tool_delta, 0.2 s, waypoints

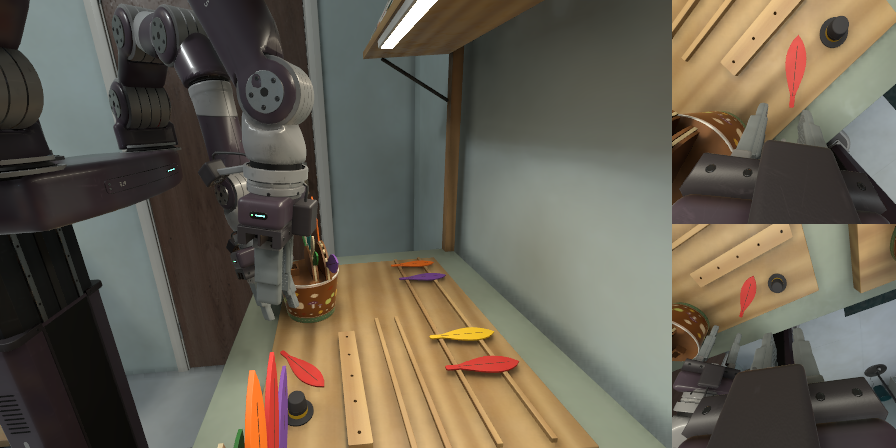R -89 187 357, -14 99 3, -18 1 -98, 24. L -122 309 510, 27 94 -22, -79 8 -61, 40. Base. Camera 413, -2 30 96, 100 6 0

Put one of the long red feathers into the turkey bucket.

R500503495499499499500 L495513534494474492500 B500500500
